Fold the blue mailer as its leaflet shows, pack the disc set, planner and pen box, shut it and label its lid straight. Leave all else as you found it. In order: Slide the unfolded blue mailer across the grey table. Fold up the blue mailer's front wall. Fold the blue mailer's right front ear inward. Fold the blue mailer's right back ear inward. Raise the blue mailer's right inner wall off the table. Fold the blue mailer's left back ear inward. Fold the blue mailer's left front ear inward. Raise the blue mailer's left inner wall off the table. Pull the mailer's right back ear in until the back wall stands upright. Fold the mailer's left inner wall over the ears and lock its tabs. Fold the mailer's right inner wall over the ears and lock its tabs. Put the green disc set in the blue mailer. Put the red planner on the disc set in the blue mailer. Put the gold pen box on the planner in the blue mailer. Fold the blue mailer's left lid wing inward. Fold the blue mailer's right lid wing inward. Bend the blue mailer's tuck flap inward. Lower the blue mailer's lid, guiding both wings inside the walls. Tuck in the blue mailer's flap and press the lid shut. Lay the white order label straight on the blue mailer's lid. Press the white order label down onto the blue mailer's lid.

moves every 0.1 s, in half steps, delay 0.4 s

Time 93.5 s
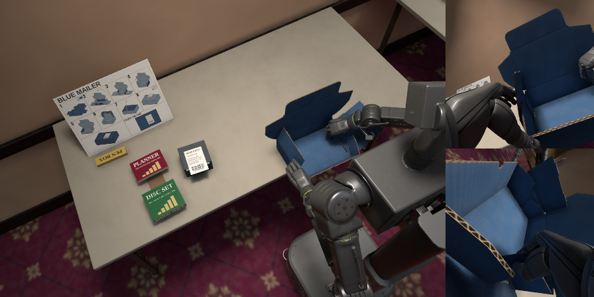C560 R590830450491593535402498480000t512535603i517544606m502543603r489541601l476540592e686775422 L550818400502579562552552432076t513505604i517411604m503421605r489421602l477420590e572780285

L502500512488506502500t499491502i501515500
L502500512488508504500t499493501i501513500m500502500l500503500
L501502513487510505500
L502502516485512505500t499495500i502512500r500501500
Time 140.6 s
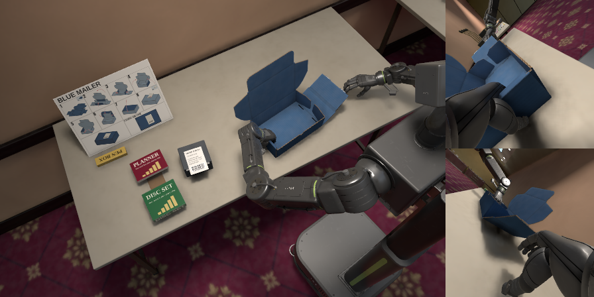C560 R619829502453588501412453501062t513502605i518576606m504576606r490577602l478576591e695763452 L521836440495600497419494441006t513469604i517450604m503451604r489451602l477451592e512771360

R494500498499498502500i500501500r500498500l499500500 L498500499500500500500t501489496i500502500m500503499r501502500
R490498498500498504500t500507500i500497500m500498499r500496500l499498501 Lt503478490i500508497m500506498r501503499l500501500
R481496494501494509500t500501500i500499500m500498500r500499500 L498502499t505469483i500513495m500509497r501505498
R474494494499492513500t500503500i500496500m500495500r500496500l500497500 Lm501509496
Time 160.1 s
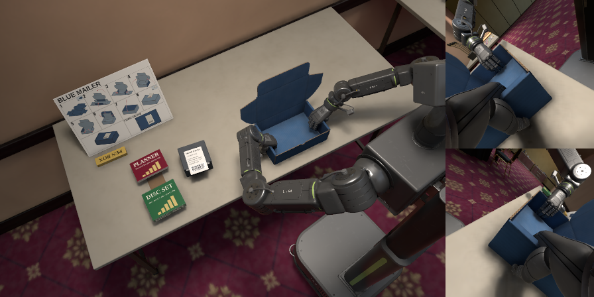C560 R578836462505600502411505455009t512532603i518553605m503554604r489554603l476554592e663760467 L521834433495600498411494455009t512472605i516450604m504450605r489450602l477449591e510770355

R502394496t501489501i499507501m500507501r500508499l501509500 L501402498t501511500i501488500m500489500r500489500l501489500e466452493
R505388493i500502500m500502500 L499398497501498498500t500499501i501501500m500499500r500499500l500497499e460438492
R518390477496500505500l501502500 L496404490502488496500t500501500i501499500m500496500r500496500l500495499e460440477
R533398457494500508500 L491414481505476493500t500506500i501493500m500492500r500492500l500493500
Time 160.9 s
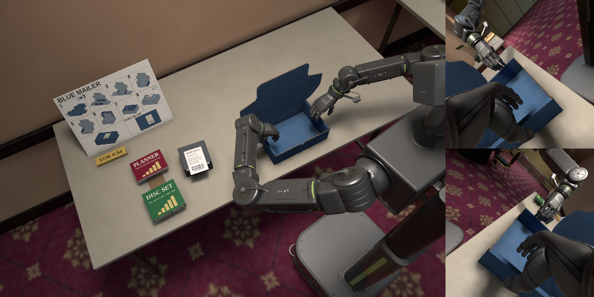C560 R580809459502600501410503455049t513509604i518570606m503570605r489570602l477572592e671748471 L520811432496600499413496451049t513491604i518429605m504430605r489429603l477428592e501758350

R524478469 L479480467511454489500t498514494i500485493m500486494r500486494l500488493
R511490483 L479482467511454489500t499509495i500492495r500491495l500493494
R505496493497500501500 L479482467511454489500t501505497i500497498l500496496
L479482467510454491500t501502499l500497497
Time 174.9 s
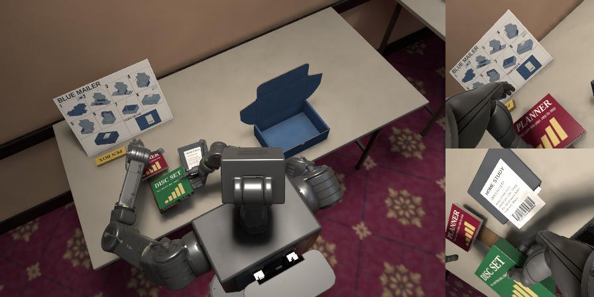C560 R438808391407522469520598507018t515522605i520552605m504552605r490552602l477551592e546786385 L395811420499600503548503413080t513527593i518395594m503395595r489394592l475398574e399768322

hold
hold
Rm500492497
hold
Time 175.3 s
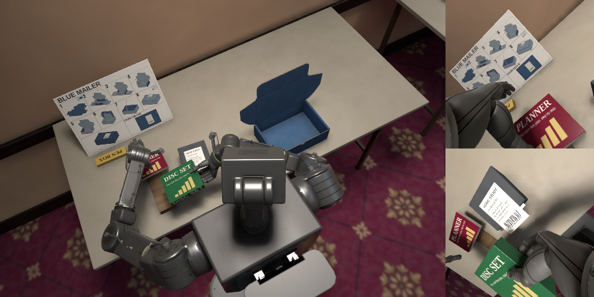C560 R448802394407521469520598507018t515522605i520552605m504552605r490552602l477551592e555784387 L395811420499600503548503413080t513527593i518395594m503395595r489394592l475398574e399768322

hold
L501506498
L501516498
L501534498
L501550498
L503560497
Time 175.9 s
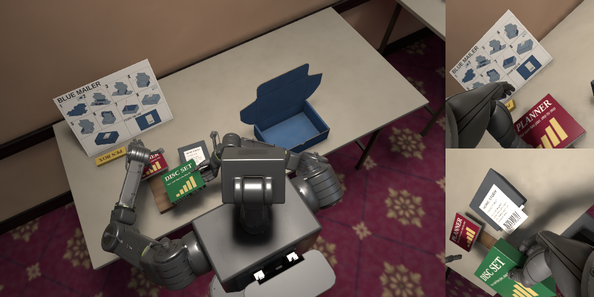C560 R449801394408521469520598507018t514521605i520552605m503552605r490552602l477552592e555784387 L395811420499600503548503413080t513527593i518395594m503395595r489394592l475398574e399768322

L503564497
L503556497
L502548496
L502540496
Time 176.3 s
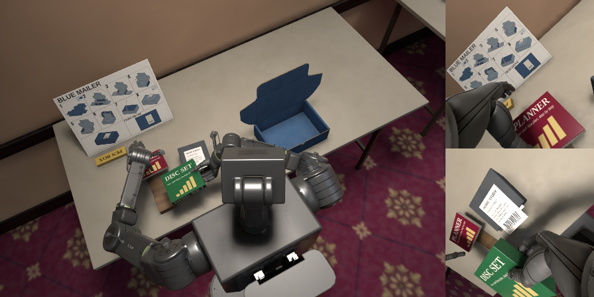C560 R449801394408521469520598507018t514521605i520552605m503552605r490552602l477552592e555784387 L394816420499600503548503413080t513527593i518395594m503395595r489394592l475398574e400769322

L501534498
L501526498e506502507
L503518499
hold
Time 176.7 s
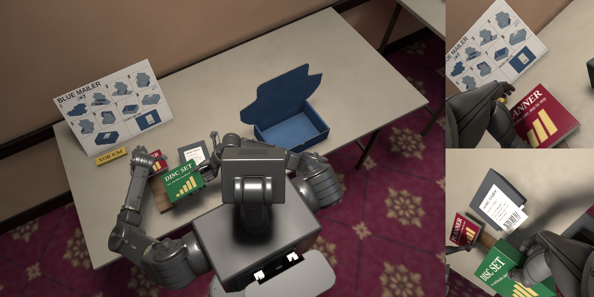C560 R449801394408521469520598507018t514521605i520552605m503552605r490552602l477552592e555784387 L395826420499600503548503413080t513527593i518395594m503395595r489394592l475398574e404773323

hold
hold
L501498498
hold
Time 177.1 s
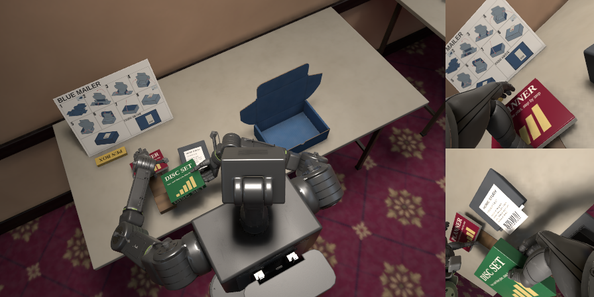C560 R449801394408521469520598507018t514521605i520552605m503552605r490552602l477552592e555784387 L395830420499600503548503413080t513527593i518395594m503395595r489394592l475398574e405773323

hold
Lt500495503i500504503m500505503r500505504l501505504
hold
Lt500496503i500504503m500505503r500505504l501504504
Li500504503m500504503r500505503l500503503
Lt500499501i500504503m500504503r500505503l500504504
Lt500498501i500504503m500504503r500505503l500504504
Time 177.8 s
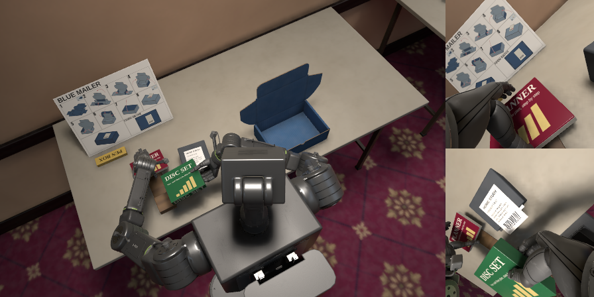C560 R449801394408521469520598507018t514521605i520552605m503552605r490552602l477552592e555784387 L394831420499600503548504413080t513524595i518397595m503397597r489397594l476402577e405773323

Lt500497502i500505503m500504503r500505503l500504503
Lt500496502i500505503m500504503r500505503l500505504
Lt500496502i500506503m500505503r500505502l500506504
Li500502501m500505502r500505502
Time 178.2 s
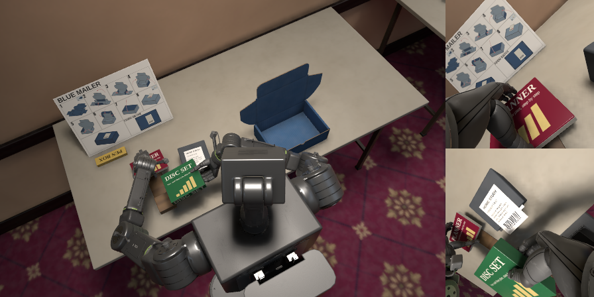C560 R449801394408521469520598507018t514521605i520552605m503552605r490552602l477552592e555784387 L394831420499600503548504413080t513521597i518402599m503403601r489403598l476406581e405773323

Lt500502499i500500499m500506501r501500500l500503502
Lt500497501i500503501m500501500
Lt499489504i500507503m500503501r500501500
Lt499480506i500510504m500504501r500503501
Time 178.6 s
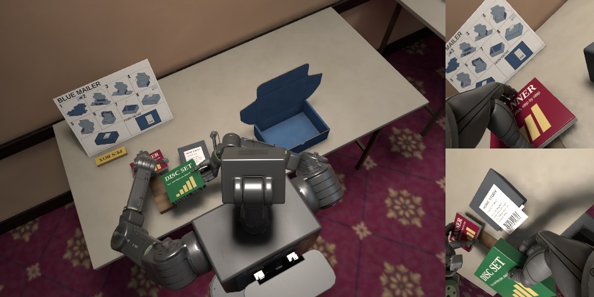C560 R449801394408521469520598507018t514521605i520552605m503552605r490552602l477552592e555784387 L394831420498600503548504413080t513518599i518407602m504408604r489408601l476412586e405773323

L501496498t500479505i500512504m500507501
L501490498t500481504i500513504m500508501
L501478498i500514504m500509501r500505501
L501460498t498484503i500515504
L500442489504500502500t497484503
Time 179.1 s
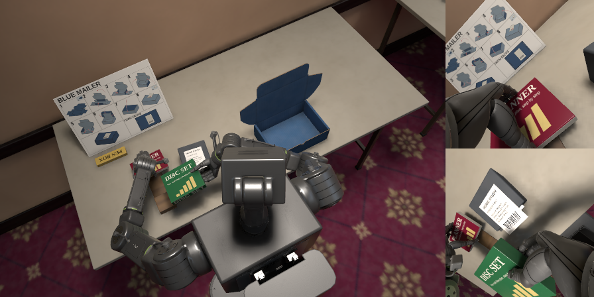C560 R449801394408521469520598507018t514521605i520552605m503552605r490552602l477552592e555784387 L395830420499600503548504413080t513515601i518406602m503408604r490408601l476414587e404773323

L495430474505502504500
L487426452510502506500t496484503
L480430429514502508500
Rt502537482i496478490m501492497r501496499 L474436411518502509500
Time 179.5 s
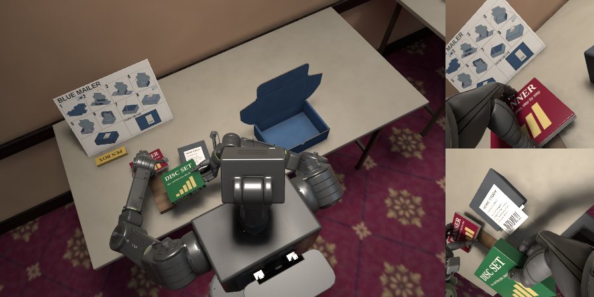C560 R448801394408521469520598507018t514521605i520552605m503552605r490552602l477552592e555784387 L394828420499600503548503413080t515514602i518406602m503407604r490407601l476414587e404773323

L473438402520502510500
L474440401520502510500t496484503r501504501
L475442403520502510500e460456386
L479450415518502509500
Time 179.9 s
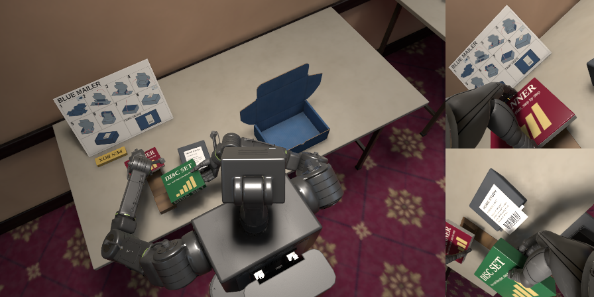C560 R449801394408521468520598507018t513521605i520552605m503552605r490552602l477552592e555784387 L393818414496600508548509413080t514514601i518407602m503408604r490408601l476414587e398771314

L484460433512502507500
L490472455508502506500
hold
hold
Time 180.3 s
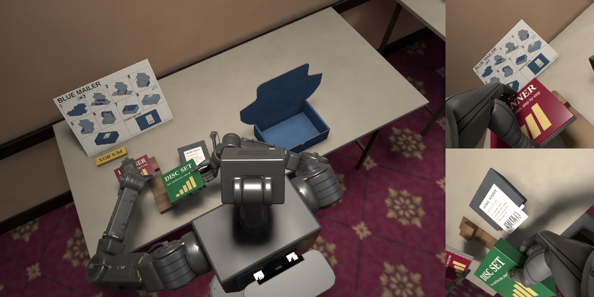C560 R448801394408521468520598507018t514522605i520552605m504552605r491552602l477552592e555784387 L388809399490598518546521414080t513514601i518407602m503408604r490407601l476414587e391767296

Lt496485502r500505502
hold
hold
Lt497487502m501511501r501507502
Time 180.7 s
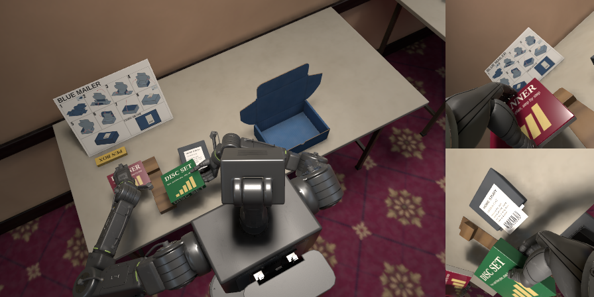C560 R448801394408521469520598507018t514522605i520552605m504552605r491552602l477552592e555784387 L385804391487596524544528415080t513514602i518407602m503407604r490407601l476414587e388761286

hold
L505494498
hold
hold
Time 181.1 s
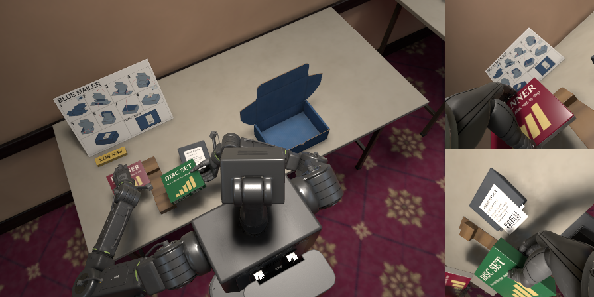C560 R448801394408521469520598507018t514522605i520552605m504552605r491552602l477552592e555784387 L385804391487596525544528415080t513514602i518406602m503407604r490407601l476414587e388761285

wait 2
B499495500
B497486500
Lt497488502i499516504m500511502r500508502 B494475500
B491466500
B489457499
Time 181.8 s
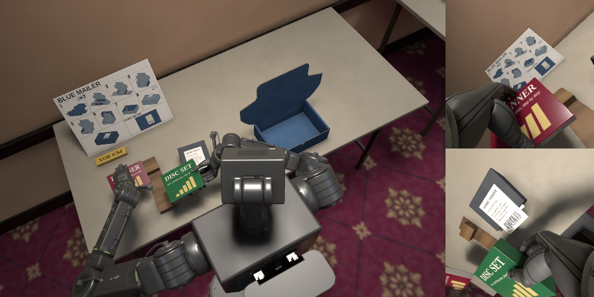C560 R448801394408521469520598507018t514522605i520552605m504552605r491552602l477552592e555784387 L385804391487596525544528415080t513514602i518406602m504407604r490407601l476414587e388761285

B488450499
Ri497479491m500493498r500495498l501497499 B486444499
B485439500
B484435500
